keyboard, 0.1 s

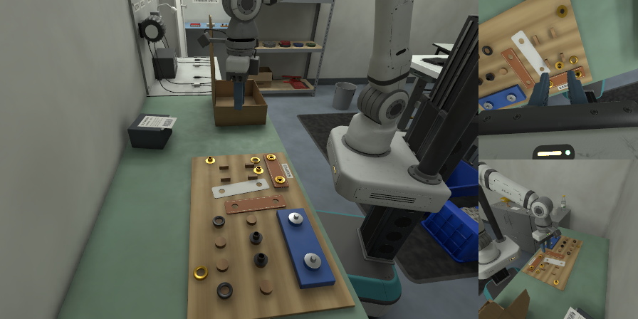R 8 273 618, 1 100 0, 16 0 99, 26. Camera 501, 2 60 80, 100 -3 0

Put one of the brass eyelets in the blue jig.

> a15 f17 w6
